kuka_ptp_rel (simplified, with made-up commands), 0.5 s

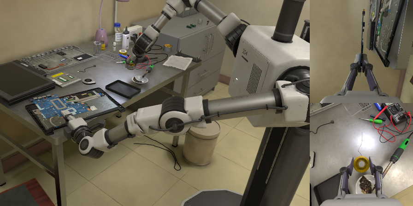R joints 134 61 102 54 51 125, 474 -672 834, 21 -57 -80, -94 -35 0, 42. L joints 77 -15 26 120 -57 -51, 771 -120 857, 48 -88 2, 1 -2 -100, 3. Torso joints 631. Camera 643 886 1511, -18 -85 -50, -98 15 10

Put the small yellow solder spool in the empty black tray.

R: PTP_REL {A1 -3.35, A2 -12.59, A3 13.07, A4 -12.95, A5 -3.17, A6 12.92}
R: GRIP(36.1)
L: PTP_REL {A1 0.22, A2 -0.08, A3 0.42, A4 0.19, A5 -0.07, A6 -0.28}
L: GRIP(0.4)
